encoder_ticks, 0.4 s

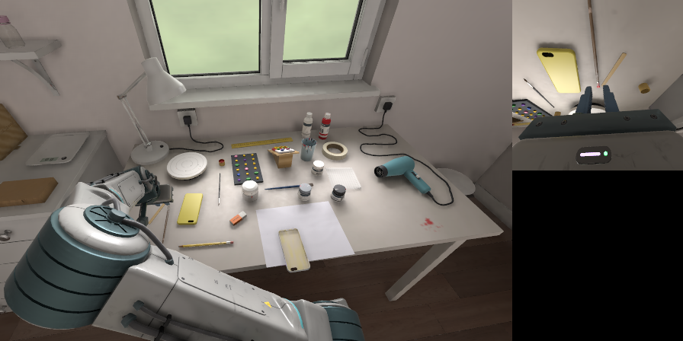R joints -78 48 -53 99 36 30 17, 555 347 821, 46 -2 -89, 5 100 0, 20. Torso joints 403. Base. Head -11 42. Camera 5 134 1421, 72 -14 -67, -20 -98 0
1161,2596,1446,3177,2458,2387,2245,20,403,0,0,2048,1920,2530

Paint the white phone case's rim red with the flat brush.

1029,2661,1420,3318,2494,2132,2313,17,403,0,0,2048,1919,2530
